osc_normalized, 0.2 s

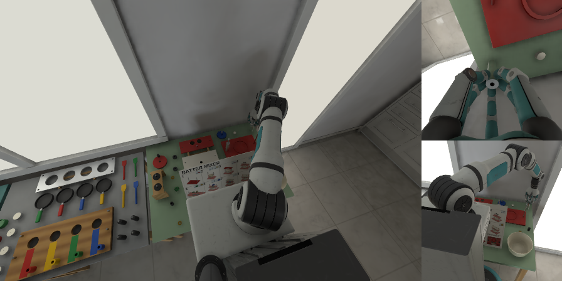R 653 -368 895, 0 0 -100, 94 34 0, 20, tips 0 -18 148, 18 -6 148, 11 15 148, -11 15 148, -16 -5 148. Base. Camera 12 164 1795, 54 -16 -83, -28 -96 0

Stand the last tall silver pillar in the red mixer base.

[0.000, 0.000, 0.000, 0.000, 0.000, 0.000, 0.95, 0.000, 0.046, -0.034, -0.080, 0.029, -0.044, -0.040, -0.056, -0.042, 0.041, -0.051, -0.042, 0.078, 0.026, -0.043, 0.000, 0.000, 0.000]
